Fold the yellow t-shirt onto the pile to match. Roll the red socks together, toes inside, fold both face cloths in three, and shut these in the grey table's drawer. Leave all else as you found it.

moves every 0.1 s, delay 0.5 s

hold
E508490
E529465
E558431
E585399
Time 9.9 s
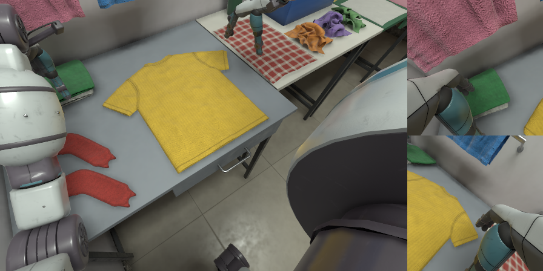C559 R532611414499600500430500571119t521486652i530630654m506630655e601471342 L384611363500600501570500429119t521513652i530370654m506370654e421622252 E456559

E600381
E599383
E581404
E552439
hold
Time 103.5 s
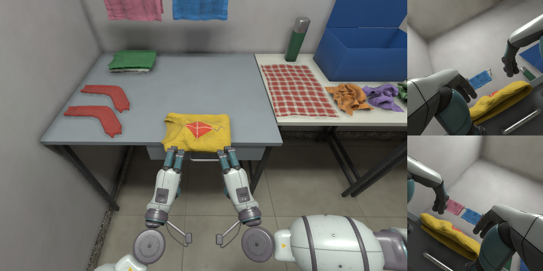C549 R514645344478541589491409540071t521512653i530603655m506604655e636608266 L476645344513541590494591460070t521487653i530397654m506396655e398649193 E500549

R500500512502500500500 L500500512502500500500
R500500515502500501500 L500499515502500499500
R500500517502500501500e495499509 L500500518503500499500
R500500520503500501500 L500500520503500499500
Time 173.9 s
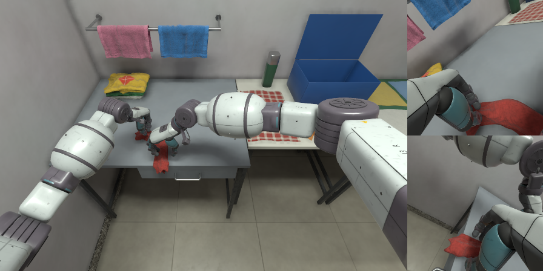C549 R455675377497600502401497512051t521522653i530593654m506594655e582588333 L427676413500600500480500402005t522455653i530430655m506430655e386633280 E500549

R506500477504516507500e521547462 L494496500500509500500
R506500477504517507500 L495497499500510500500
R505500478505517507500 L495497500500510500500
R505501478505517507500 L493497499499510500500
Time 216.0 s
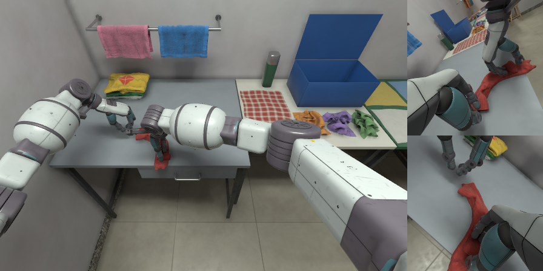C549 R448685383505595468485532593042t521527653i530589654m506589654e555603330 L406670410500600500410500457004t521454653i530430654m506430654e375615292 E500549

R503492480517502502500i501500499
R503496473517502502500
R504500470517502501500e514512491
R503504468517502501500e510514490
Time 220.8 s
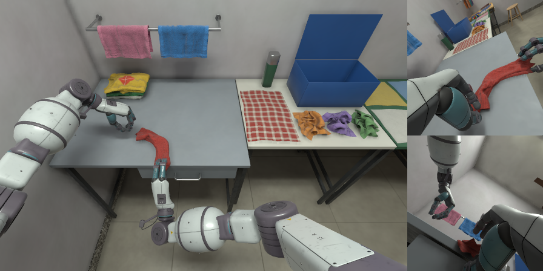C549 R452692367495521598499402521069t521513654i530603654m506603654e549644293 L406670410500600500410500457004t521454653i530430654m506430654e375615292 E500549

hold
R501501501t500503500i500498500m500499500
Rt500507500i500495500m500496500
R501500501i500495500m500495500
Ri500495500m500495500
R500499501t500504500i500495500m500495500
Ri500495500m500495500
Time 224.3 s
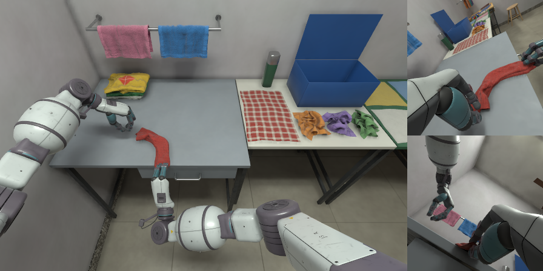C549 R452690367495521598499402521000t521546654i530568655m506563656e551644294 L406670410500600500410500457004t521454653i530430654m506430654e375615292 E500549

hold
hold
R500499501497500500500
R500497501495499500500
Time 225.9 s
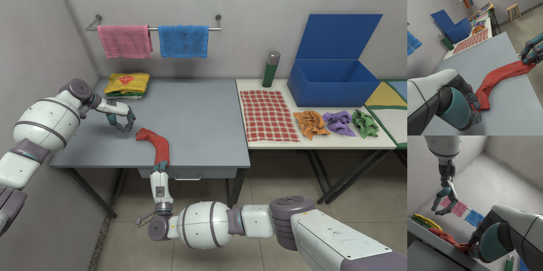C549 R452687367494541591497409541000t522547654i530567655m506562655e560642296 L406670410500600500410500457004t521454653i530430654m506430654e375615292 E500549

R500493505485500499500e510492508
R500493506484500499500e509491509
R499493506483500499500e506492509
R500493506483500499500e506492508
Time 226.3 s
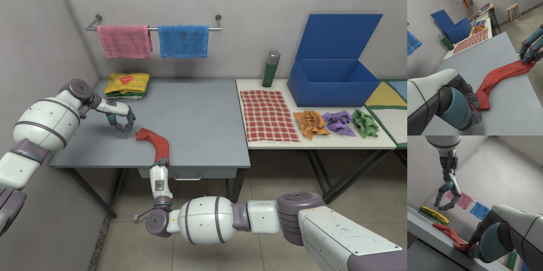C549 R452685368495557582496418557000t522547654i530567655m506562655e566639298 L406670410500600500410500457004t521454653i530430654m506430654e375615292 E500549

R500493507482500499500e504491509
R500493508482500499500e502490510
R500494509481500499500e500490511
R500495509481500499500e499490512
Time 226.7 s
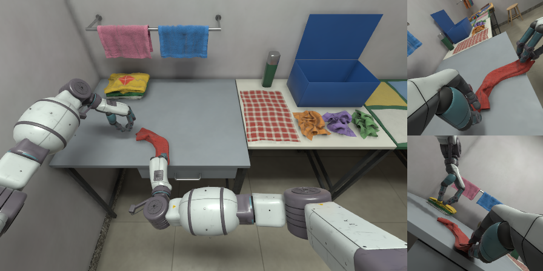C549 R452683369495572569495430572000t522547654i530566655m506562655e568637301 L406669410500600500410500457004t521454653i530430654m506430654e375615292 E500549

R499495510480500499500e497489513
R499496510480500499500e494488513
R499496511480500498500e492488513
R500497511481500498500e491488513
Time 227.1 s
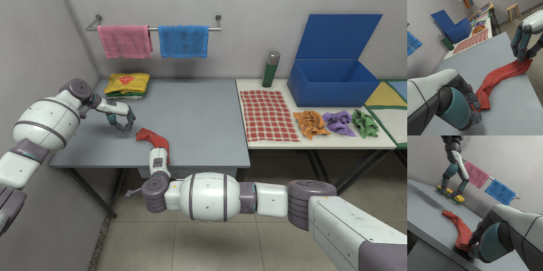C549 R452681371496587550494450586000t522547654i530566655m506562655e570634304 L406669410500600500410500457004t521454653i530430654m506430654e375615292 E500549

R499498511481500499500e489489513
R499498512481501499500e488488513
R499498512482500499500e487488512
R499499511482500499500e486489511
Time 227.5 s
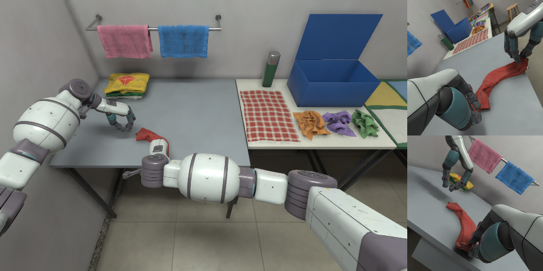C549 R452680374498597525493475597000t522547654i530566655m506562655e569629309 L406669410500600500410500457004t521454653i530430654m506430654e375615292 E500549

R500500510483500499500e485490510
R500501509484501499500e484491510
R499501510485500499500
R500502510486500499500
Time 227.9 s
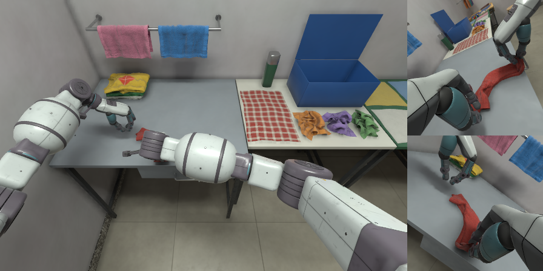C549 R451680377500600498493502600000t522547654i530566655m506562655e565625314 L406670410500600500410500457004t521454653i530430654m506430654e375615292 E500549

R499503509486500499500
R500503508487500500500
R499503507488500500500
R501504506490500499500
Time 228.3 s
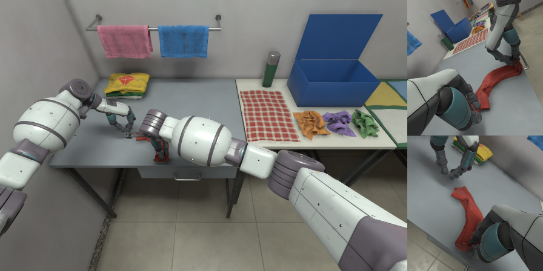C549 R451680380502597475493525597000t522547654i530566655m506562655e559620318 L406670410500600500410500457004t521454653i530430654m506430654e375615292 E500549

R499503506491500499500
R500503506491500499500
R499503505491500499500
R500504504492501499500
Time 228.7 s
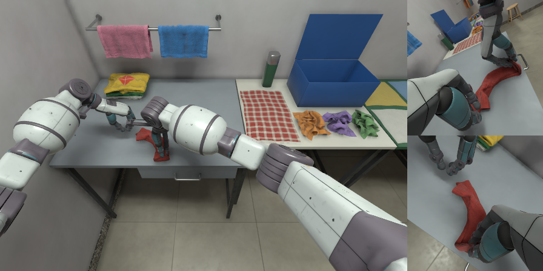C549 R451681383503590457493543590000t522547654i530566655m506562655e551617321 L406669410500600500410500457004t521454653i530430654m506430654e375615292 E500549

R499504503493500500500e487490505
R500504503493500500500e488487507
R500503504494500500500e487486507
R500504503494500500500e487488505
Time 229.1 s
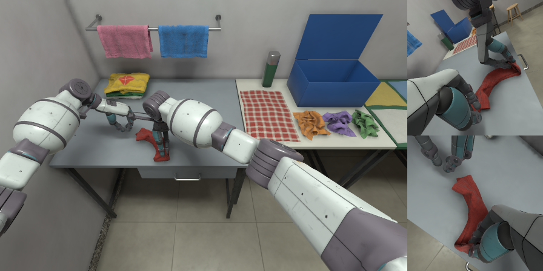C549 R451682385504583445494555583000t522547654i530566655m506562655e544614323 L406669410500600500410500457004t521454653i530430654m506430654e375615292 E500549

R500503502e492493503
Re497497502
hold
R501500500
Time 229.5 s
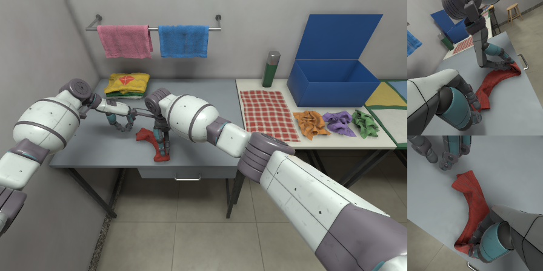C549 R451683386504577436494564577000t522547654i530566655m506562655e538610325 L406669410500600500410500457004t521454653i530430654m506430654e375615292 E500549

hold
hold
hold
hold
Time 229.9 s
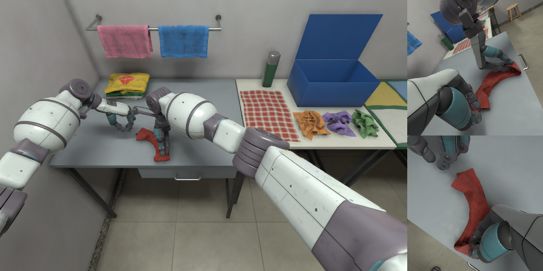C549 R451684386505574433494567574000t522547654i530566655m506562655e534607326 L406670410500600500410500457004t521454653i530430654m506430654e375615292 E500549

hold
hold
hold
hold
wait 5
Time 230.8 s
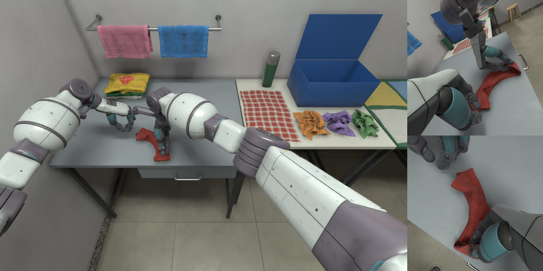C549 R451684386505574433494567574000t522547654i530566655m506562655e535607326 L406670410500600500410500457004t521454653i530430654m506430654e375615292 E500549

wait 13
R500501502
R500502505e495493504
R499502506e495490505
R500501506e496491505
R500502503e498496503
hold
hold
hold
hold
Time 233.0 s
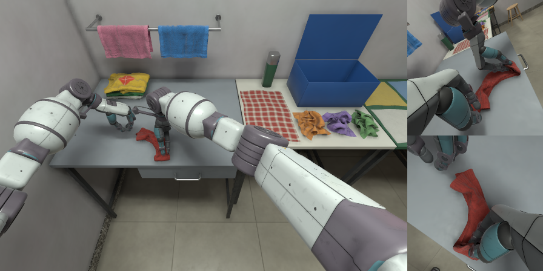C549 R451685388505574433494567574000t522547654i530566655m506561655e533605327 L406670410500600500410500457004t521454653i530430654m506430654e375615292 E500549

hold
R500499501507501500500t501517494i499491496m500496498e516501502
R500497501513501500500t500507497i499499498m500504499
R500496500517500501500t500495498i499509499m500514500
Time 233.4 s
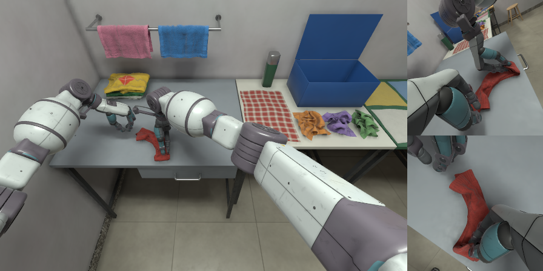C549 R450685388505574433494567574000t522547654i530566655m506561655e533604328 L406670410500600500410500457004t521454653i530430654m506430654e375615292 E500549

R500497500517499501500t500490499i500511500m500515500
R500498501517500501500t500488500i500511500m500515500
R499498502517500501500t500492500i500506500m500506500e525503499
R499498501517500502500t500498500i500502500
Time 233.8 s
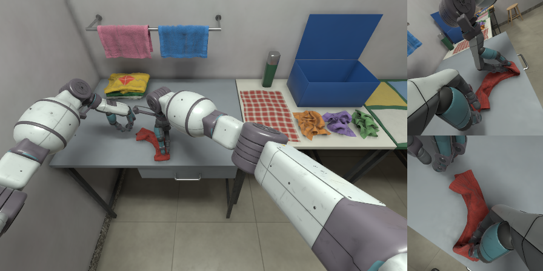C549 R451685389504576435495565576000t522547654i530566655m506562655e535604328 L406670410500600500410500457004t521454653i530430654m506430654e375615292 E500549

R500499501518500501500
R501500499517500501500
R500501497517499501500i500499500
R501502496517500501500
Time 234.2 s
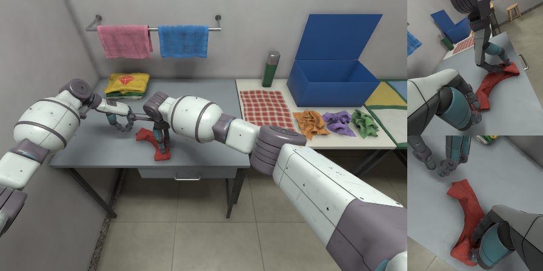C549 R450684390504589456494545589017t521540653i530577655m506577654e547607328 L406670410500600500410500457004t521454653i530430654m506430654e375615292 E500549

R500502496517500502500
R500502496517500501500e512507494
R500502497515500501500
R499502496513499501500
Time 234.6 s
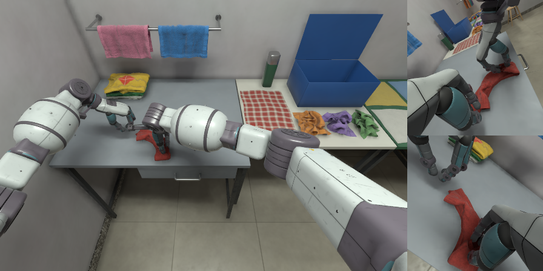C549 R450684391502598479493521597021t521537653i530579655m506579654e555608327 L406669410500600500410500457004t521454653i530430654m506430654e375615292 E500549

R500502497510500501500
R500501498506500500500
hold
R500500500501500500500
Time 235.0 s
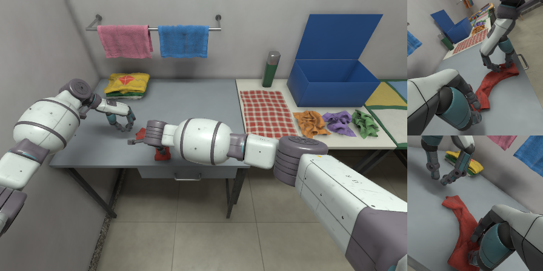C549 R451684391500600502493498600020t521537653i530578655m506579654e561612324 L406670410500600500410500457004t521454653i530430654m506430654e375615292 E500549

R500501500
hold
hold
hold
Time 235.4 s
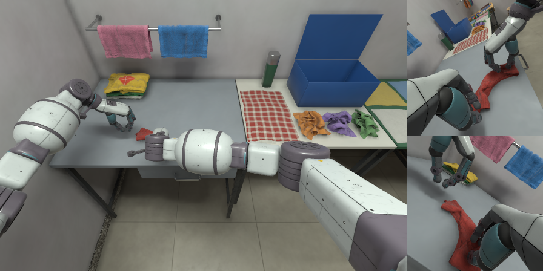C549 R450685390499599517493483598020t521538653i530578655m506579654e563615322 L406670410500600500410500457004t521454653i530430654m506430654e375615292 E500549

R500498500498500500500
R500496501496500500500
R500493502494500499500
R500493502493500499500
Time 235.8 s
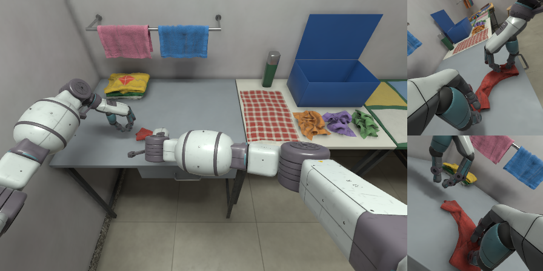C549 R450685390499598518493482598020t521538653i530578655m506579654e563615322 L406670410500600500410500457004t521454653i530430654m506430654e375615292 E500549

R500492502492500499500
R500493502492500500500e498490507
R500494502493500500500
R500496502495500500500
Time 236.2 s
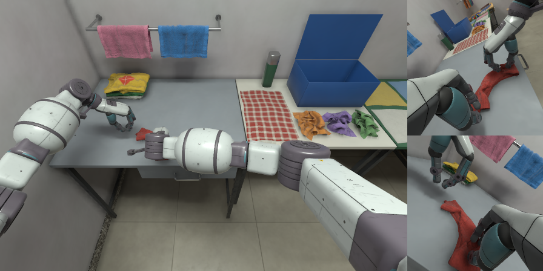C549 R450684390499599514493486599020t521538653i530578655m506579654e563614323 L406670410500600500410500457004t521454653i530430654m506430654e375615292 E500549

R500498501497500500500
hold
hold
hold
